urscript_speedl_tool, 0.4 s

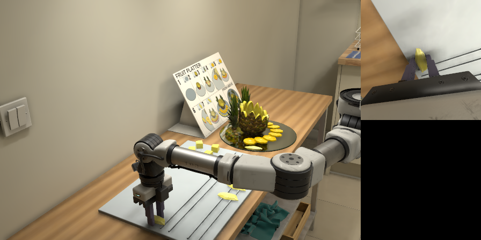R -98 691 917, 1 100 0, 65 0 76, 28. Base. Camera 718, -2 39 92, 100 4 0

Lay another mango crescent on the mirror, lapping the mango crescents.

speedl(in_tool([0.000, 0.000, -0.069, 0.00, 0.00, 0.00]), a=5)
rq_move(196)
set_base([0.000, 0.000, 0.000])
